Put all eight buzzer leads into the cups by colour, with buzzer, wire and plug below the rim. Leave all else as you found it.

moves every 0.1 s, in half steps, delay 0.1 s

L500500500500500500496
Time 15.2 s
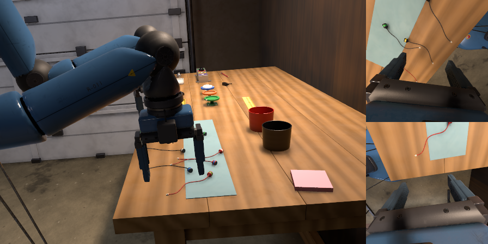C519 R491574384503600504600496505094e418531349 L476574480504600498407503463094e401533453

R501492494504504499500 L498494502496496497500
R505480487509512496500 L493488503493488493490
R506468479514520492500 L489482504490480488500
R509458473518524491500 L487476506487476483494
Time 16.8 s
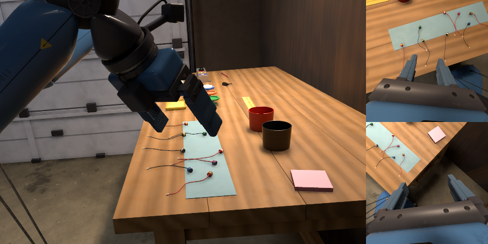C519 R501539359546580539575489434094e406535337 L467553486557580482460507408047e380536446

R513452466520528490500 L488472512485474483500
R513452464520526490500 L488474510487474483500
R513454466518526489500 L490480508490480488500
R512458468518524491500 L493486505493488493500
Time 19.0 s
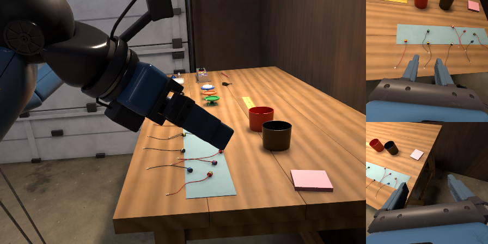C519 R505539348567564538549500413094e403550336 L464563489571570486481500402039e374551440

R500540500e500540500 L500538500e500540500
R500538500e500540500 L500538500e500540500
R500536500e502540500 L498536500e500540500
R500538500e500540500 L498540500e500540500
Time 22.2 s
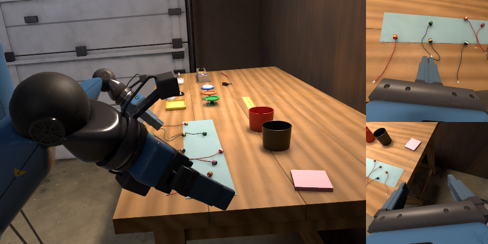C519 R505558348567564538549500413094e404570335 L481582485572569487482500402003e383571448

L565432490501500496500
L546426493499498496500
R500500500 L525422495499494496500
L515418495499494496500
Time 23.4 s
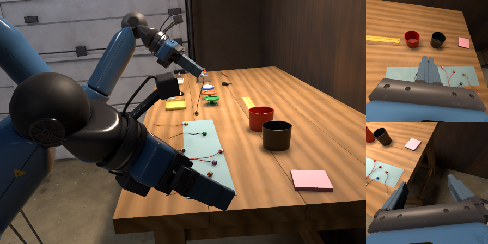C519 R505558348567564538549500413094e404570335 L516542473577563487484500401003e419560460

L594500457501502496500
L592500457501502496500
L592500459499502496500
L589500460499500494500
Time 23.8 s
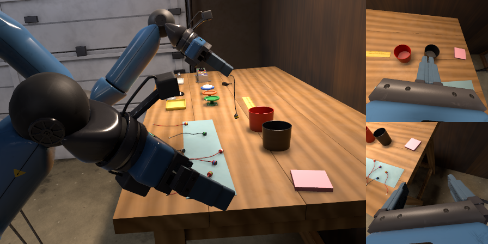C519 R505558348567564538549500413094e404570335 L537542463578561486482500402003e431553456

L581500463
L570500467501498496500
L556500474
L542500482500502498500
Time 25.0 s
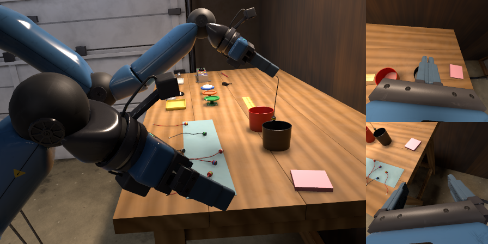C519 R505558348567564538549500413094e404570335 L560542452580559485482500402003e442544453

L489554502502502511500
L489578504501502515500
L491588504502502519500
L500586498505500525500
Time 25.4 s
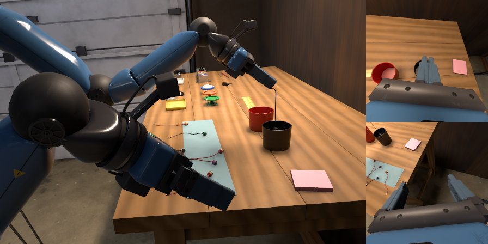C519 R505558348567564538549500413094e404570335 L558555453574566485481499402003e441546453

L512580492506500530500
L520574492506500532500
L520574492506500532500
L516574493505500527500
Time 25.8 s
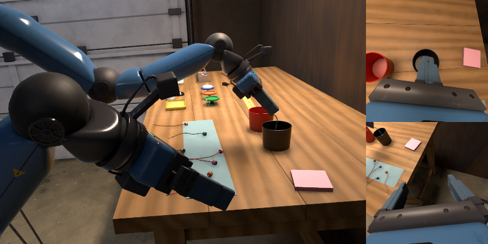C519 R505558348567564538549500413094e404570335 L561573452557581488481499402003e450536451

L509572496504500523500
L505552497503500515500
L500532498502500509510
L498514500
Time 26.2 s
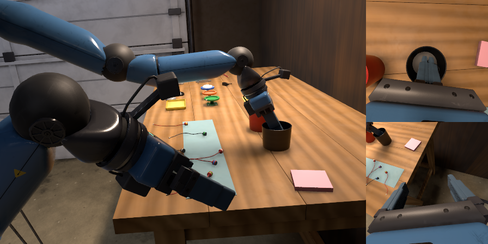C519 R505558348567564538549500413094e404570335 L563587451544589491480499402003e458523450

L500502502
hold
hold
hold
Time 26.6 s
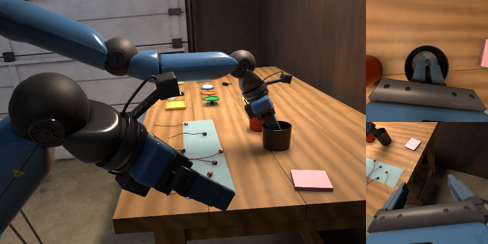C519 R505558348567564538549500413094e404570335 L563588451543590491481499402013e459523451

hold
hold
L496476499499500494500
L492450500498500487500
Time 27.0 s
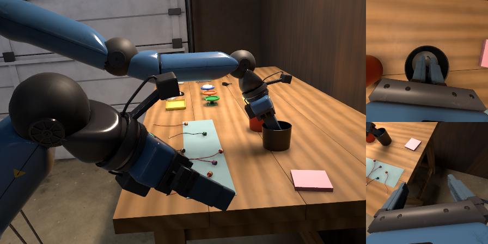C519 R505558348567564538549500413094e404570335 L563587451544589491481499402013e457526450

L480434508497500483500
L471428515498500479500
L454444526497502483503
L435476540498504489500
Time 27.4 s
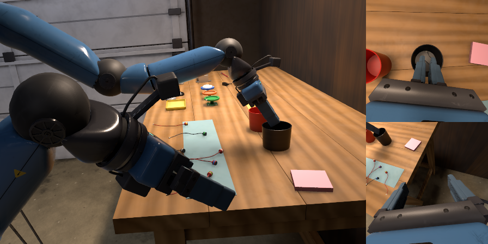C519 R505558348567564538550500413094e404570335 L558573453555583489480501402013e445541452

L424500555497506493506
L419508558497506495500
L419508558497506495509
L418510555499506496500
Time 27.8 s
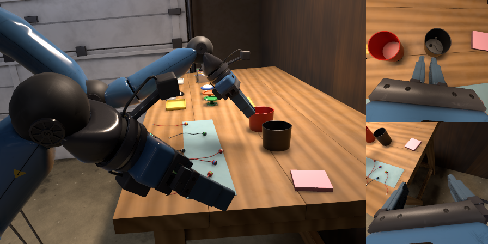C519 R505558348567564538550500413094e404570335 L541573465559579486477500403022e431553457

L418510557499506496500
L418510557499506496500
L418510557497508495505
L418512557497508495500
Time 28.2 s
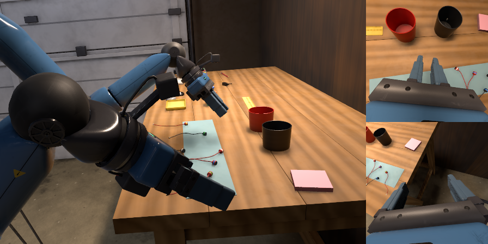C519 R505558348567564538550500413094e404570335 L523575477561577482472500404027e417561461

L418510557499506496500
L418510557499506496500
L419510558499506496505
L420510556499506494500
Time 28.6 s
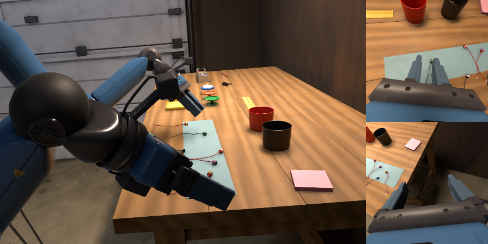C519 R505558348567564538550500413094e404570335 L505577490563574478467500405032e405565463

L420510556497506495500
L419510558497506495500
L419510558499506496505
L418510555499506496500
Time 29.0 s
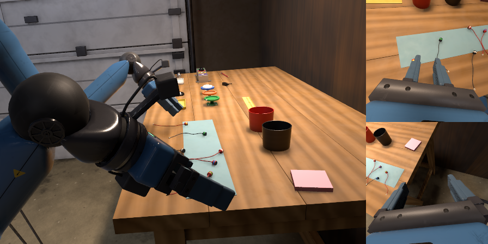C519 R505558348567564538550500413094e404570335 L487579503565571474463500407037e396567465

L422510554499504496500
L429510551499504496500
L441508540498504498503
L460504527
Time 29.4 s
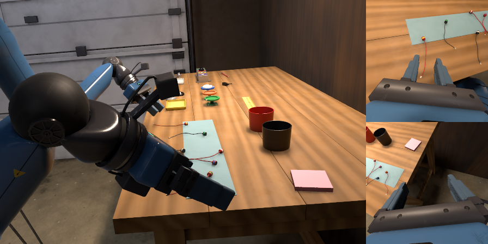C519 R505558348567564538550500413094e404570335 L470581515567568471460500408040e392567467

L481502515500502500500
L493500505
hold
L500500500
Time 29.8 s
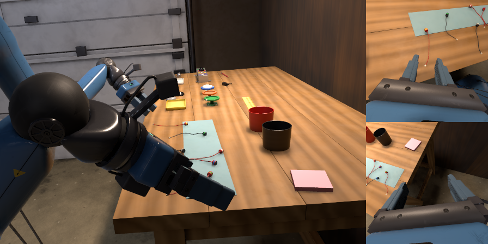C519 R505558348567564538549500413094e404570335 L466582517567568470459500409040e391567468

hold
L502510498500500500478
L509526498
L511536496
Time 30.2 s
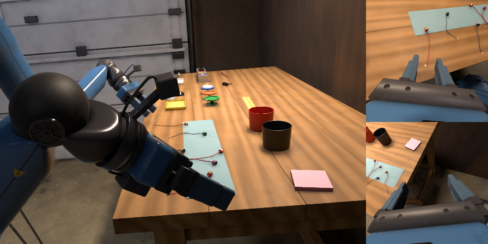C519 R505558348567564538549500413094e404570335 L467585517567568470459500409030e391567468

L511538494
L509532496
L504522499
L502510500500500500500
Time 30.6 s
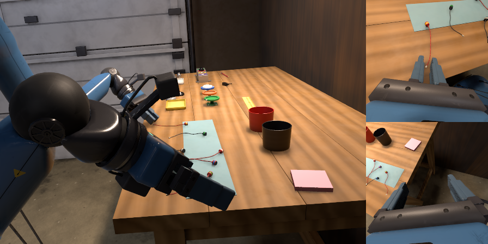C519 R505558348567564538549500413094e404570335 L469592516567568470459500409018e391568466

hold
L500502500
L500502500500500500482
hold
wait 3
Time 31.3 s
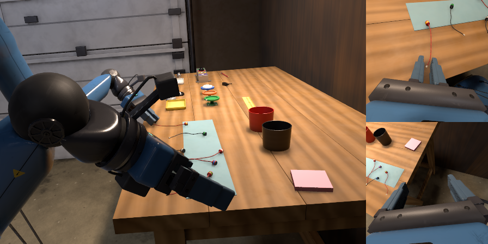C519 R505558347567564538549500413094e404570335 L469592516567568469459500409011e391568466

L502502500
hold
hold
L513490496500496500500
L530474492498492498500
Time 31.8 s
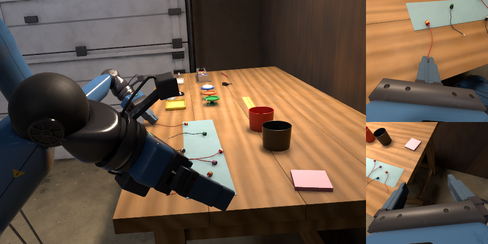C519 R505558348567564538549500413094e404570335 L469592516567568470459500409003e391568466

L552456486498494498500
L571444481500496498500
L580440477498498498500
L580438477499498496500
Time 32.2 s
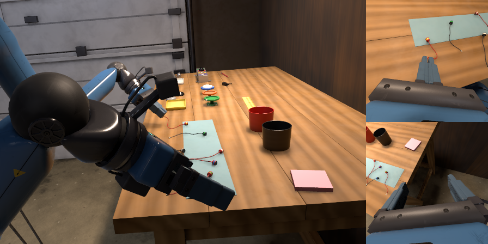C519 R505558348567564538549500413094e404570335 L482582513569567472463500407003e397566469

L569436483499494496500
L552430486499492496500
L528424491499488496500
L515420497498486498500
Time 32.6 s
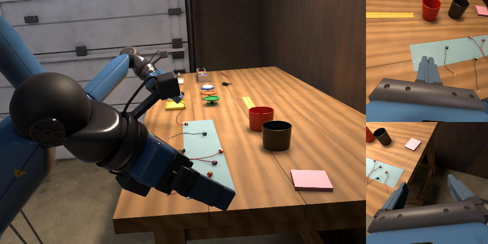C519 R505558348567564538549500413094e404570335 L496567509572565475467500405003e404563472

L517422495498486498500
L526422493500488498500
L539432487500490498500
L552442484499492496500
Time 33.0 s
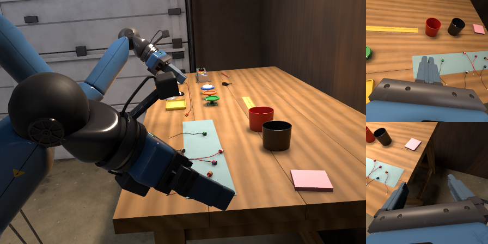C519 R505558348567564538549500413094e404570335 L501550508575563482477500403003e411560474

L565460478499492496500
L576474476500494498500
L585486474501494496500
L587494472499494496500
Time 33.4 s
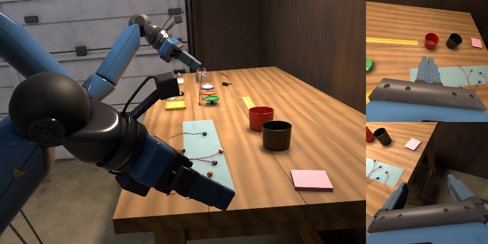C519 R505558348567564538549500413094e404570335 L516542503577562486482500402003e421555474

L589498471501494496500
L589500472501494496500
L587500472500492498500
L585500472500492498500
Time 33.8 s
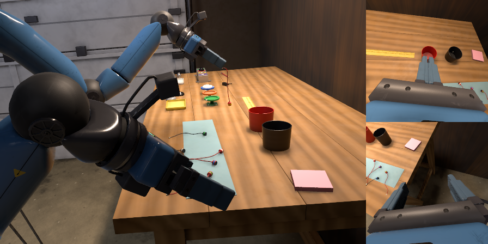C519 R505558348567564538549500413094e404570335 L536542496579560489487500401003e431549471

L578500475501490496500
L567500478499490496500
L552498484
L541498488500500498500
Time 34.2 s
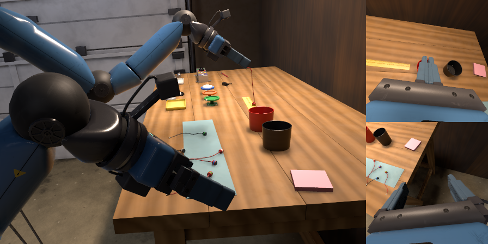C519 R505558348567564538549500413094e404570335 L552542490581559494493499400003e439543468

L528500491
L515500497500502500500
hold
L500500500
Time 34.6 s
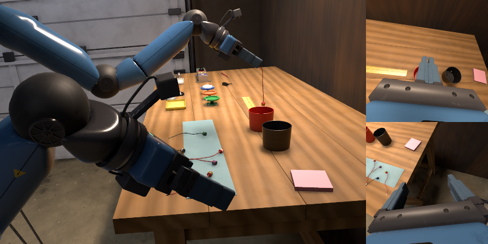C519 R505558348567564538549500413094e404570335 L558542489581558493492500400003e442541468

hold
hold
hold
L500498500
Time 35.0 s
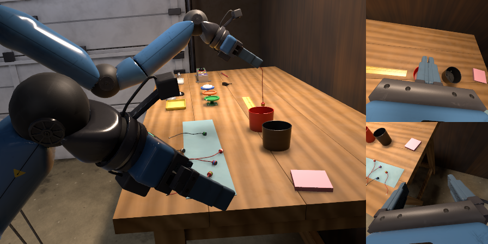C519 R505558348567564538549500413094e404570335 L558542489581558493492500400003e442541468

L498510502502500502500
L493536503501500506500
L489566504502500513500
L491592504502500519500
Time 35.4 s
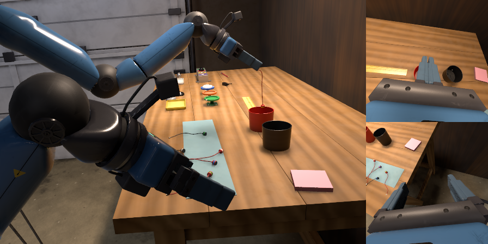C519 R505558348567564538549500413094e404570335 L557547489579561494492500400003e441542468

L500604500501500525500
L518604493503500527500
L526600491503500527500
L524592492502500523500
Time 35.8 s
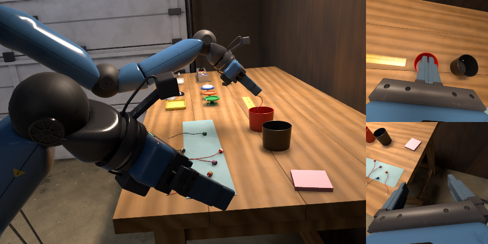C519 R505558348567564538549500413094e404570335 L559570489566575495492500400003e446537467

L516578493502500519500
L507552495502500513500
L502528498501498506510
hold
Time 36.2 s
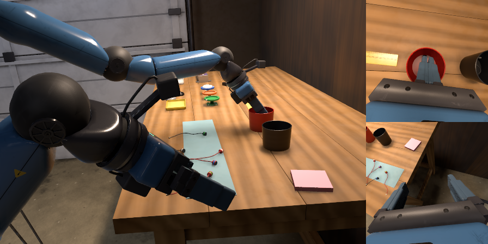C519 R505558348567564538549500413094e404570335 L562585487556583495492500400003e453527467

L500502500
hold
hold
hold
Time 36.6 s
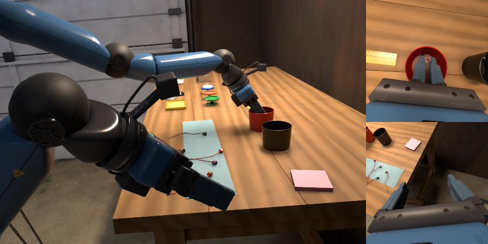C519 R505558348567564538549500413094e404570335 L562586487556583496492500400013e453527467

hold
hold
L496470501500500492500
L487442502499500484503
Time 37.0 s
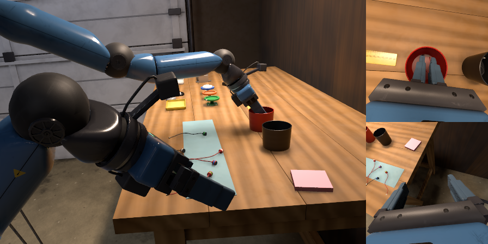C519 R505558348567564538549500413094e404570335 L562585487557582496492500400013e451530467

L467436500498500481503
L452438497498500481506
L432462495499498484500
L410494491500496490504
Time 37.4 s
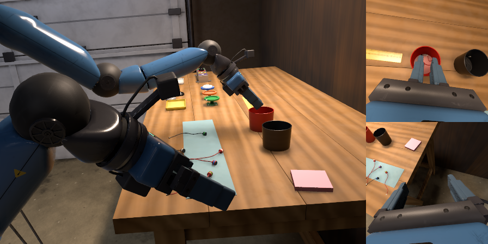C519 R505558348567564538550500413094e404570335 L554571487568573496493500400019e437546465

L398514490499496494500
L396516490499498494504
L394518490499498494500
L392518489499496496504
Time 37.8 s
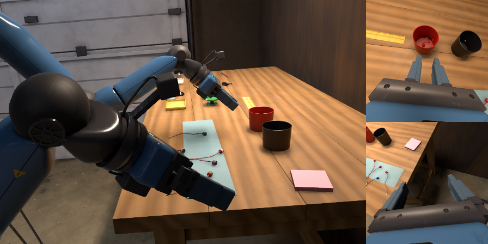C519 R505558348567564538550500413094e404570335 L532574486572569497496501400027e416561460

L394518490499496496500
L394518490499496496504
L394518490499496496500
L394518490499496494504
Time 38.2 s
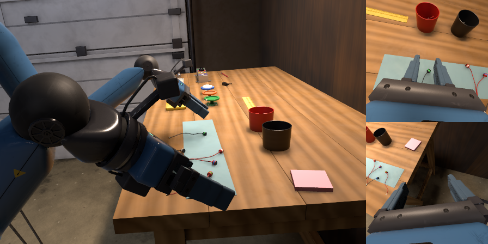C519 R505558348567564538550500413094e404570335 L508577484575567499499500400035e395569452

L398518490
L406516492499498496500
L426512494501498496500
L452508495500498498500
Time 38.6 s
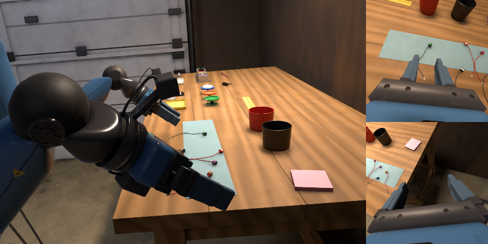C519 R505558348567564538550500413094e404570335 L487581482577564501501500400039e375571443

L476506497
hold
L498500500
hold
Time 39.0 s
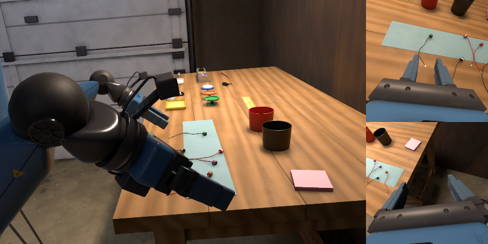C519 R505558348567564538549500413094e404570335 L482581482578563501502500400039e372571441

hold
L500500500
L502504500500500500479
L506520501
L510536500
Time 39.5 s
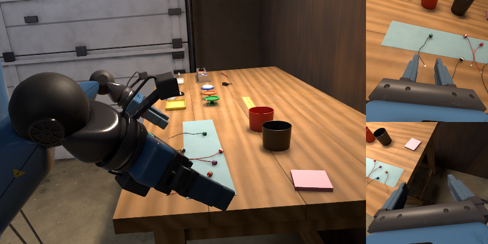C519 R505558348567564538549500413094e404570335 L482582481578563501502500400039e372571441

L512540500
L510536500500498498500
L508526500
L504516501500500500500
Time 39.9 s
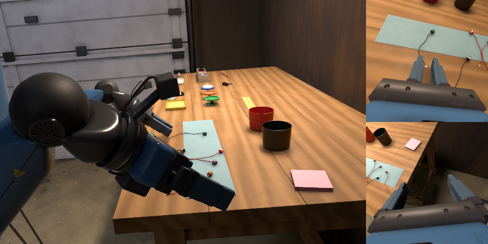C519 R505558348567564538549500413094e404570335 L485591481578563502503500400018e372571441

L502506500
hold
hold
L500502500500500500482
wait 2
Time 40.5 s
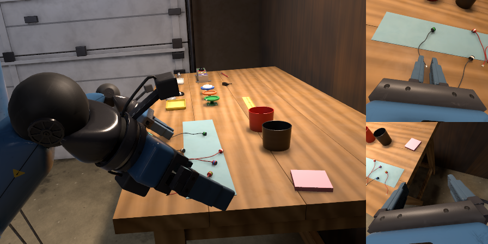C519 R505558348567564538549500413094e404570335 L485592481578562502502500400018e372571441

hold
hold
hold
hold
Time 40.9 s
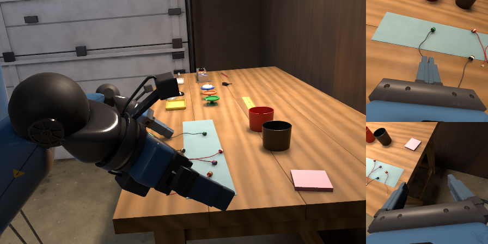C519 R505558347567564538549500413094e404570335 L485592481578562502502500400003e372571441

hold
L514488501
L531474498
L554456496500504500500
L573442494500506498500
